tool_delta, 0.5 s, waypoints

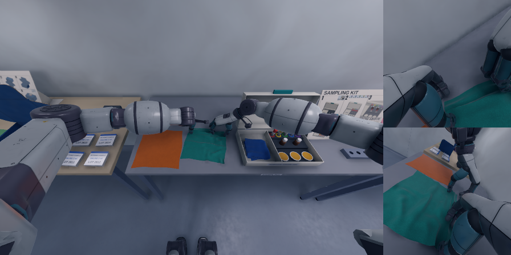R 180 650 502, 0 100 -1, -97 0 25, 51, tips 21 23 153, 30 98 154, 6 92 154. L -3 646 540, 0 100 1, 0 1 -100, 48, tips 21 -24 153, 30 -92 154, 6 -92 154. Base. Head 0 50. Camera 671, 0 77 64, 100 0 0

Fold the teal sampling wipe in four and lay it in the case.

R500500501500500500477t501515498i500491499m500495499 L500500500500500500501t500500500i500500500m500500500 B500500500 E500500
